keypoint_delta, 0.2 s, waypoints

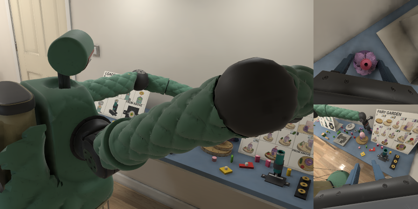R 435 407 932, -8 69 71, 99 0 12, 35. L 469 779 1512, 37 93 6, 16 0 -99, 74. Base. Camera 795, 1 36 93, 100 -2 0

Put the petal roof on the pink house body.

R500500500 L500488500500500505501501496 B500500500
